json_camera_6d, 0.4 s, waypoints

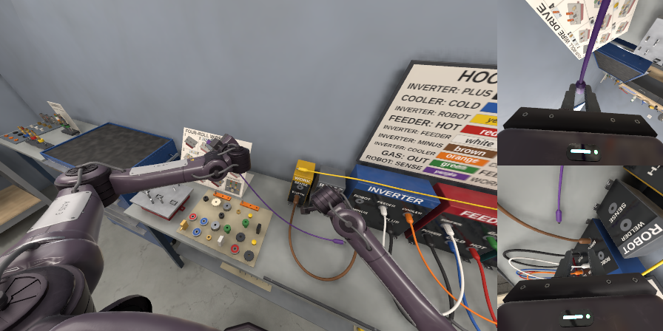R 342 183 609, 59 42 69, -8 -82 57, 31. L -147 -84 654, -57 -33 75, -63 76 -15, 17. Base. Camera 1608, 0 -75 -66
{"right": {"position": [0.342, 0.183, 0.609], "rotation": [-0.801, 0.394, 0.451, -0.084, -0.819, 0.567], "gripper": 0.031}, "left": {"position": [-0.147, -0.084, 0.654], "rotation": [0.526, 0.558, 0.642, -0.629, 0.763, -0.148], "gripper": 0.017}, "base": [0.000, 0.000, 0.000]}

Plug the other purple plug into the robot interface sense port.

{"right": {"position": [0.360, 0.240, 0.664], "rotation": [-0.761, 0.328, 0.560, 0.162, -0.740, 0.653], "gripper": 0.031}, "left": {"position": [-0.138, -0.098, 0.653], "rotation": [0.549, 0.530, 0.646, -0.614, 0.780, -0.118], "gripper": 0.000}, "base": [0.000, 0.000, 0.000]}
